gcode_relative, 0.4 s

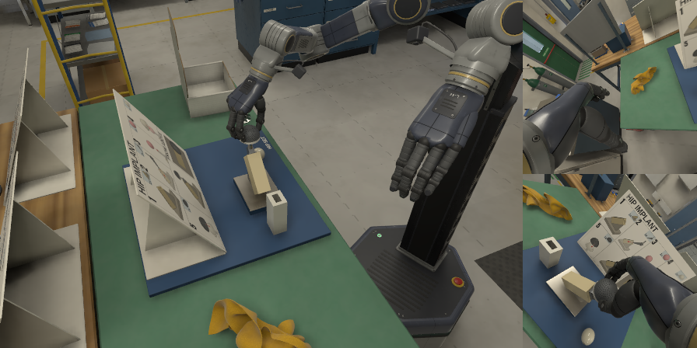R 537 -358 197, 1 0 -100, 100 -9 1, 42, tips 15 17 124, 24 73 126, 6 74 126, -10 43 56, -22 42 51. L 587 84 365, 0 0 -100, -100 0 0, 96, tips 15 12 123, 21 -106 124, 4 -106 125, -13 -107 122, -28 -104 102. Base. Camera 1101 237 797, -52 -52 -67, -68 73 -3

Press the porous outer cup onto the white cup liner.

T1 G91 G1 X-0.2 Y-0.4 Z-0.3 A0.0 B0.0 C0.0 S46.0
T1 M100 (thumb) -3.3 -32.7 7.4
T1 M100 (index) 2.0 16.1 2.8
T1 M100 (middle) 0.8 16.5 4.1
T2 G91 G1 X-0.1 Y0.4 Z0.0
